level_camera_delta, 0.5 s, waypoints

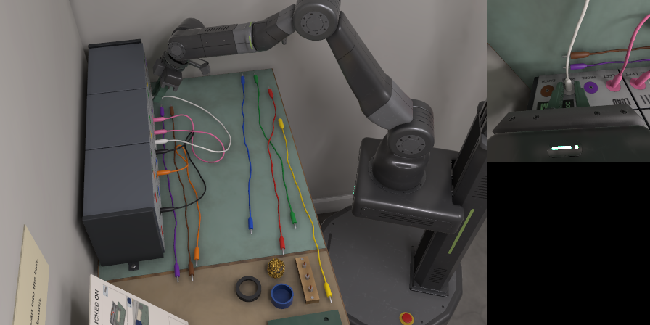R -261 1075 1162, -49 87 -9, 16 0 -99, 21. Base. Camera 1130, -1 77 64, 100 1 0

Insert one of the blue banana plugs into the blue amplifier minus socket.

R550459514500522500500 B500500500
